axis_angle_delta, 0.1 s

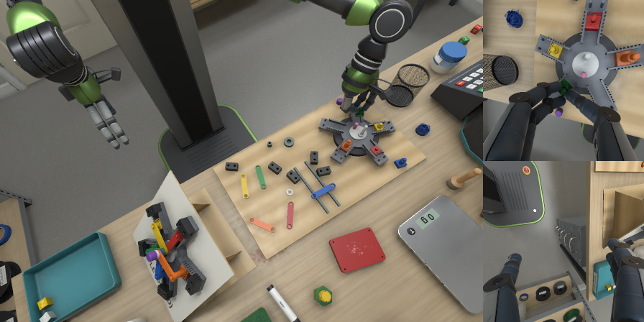R 191 -221 164, 29 0 -96, 96 0 29, 126, tips 0 -75 146, 12 74 147, -12 74 147. L 441 367 83, 14 23 -96, 4 -97 -22, 1, tips 0 11 145, 12 -11 147, -12 -3 144. Base. Camera 685 -86 697, -40 15 -90, 50 86 -8

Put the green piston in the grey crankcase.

right position: 0.0 0.0 0.0; index: 0.0 0.0 0.0; middle: 0.0 0.0 0.0
left position: 0.0 0.0 -0.8; rotation: 0.60 0.51 0.62 0.1; gripper: 0.0; thumb: 0.0 -0.4 -0.2; index: 0.0 0.7 -0.2; middle: 0.0 0.0 0.1
base: 0.0 0.0 0.0
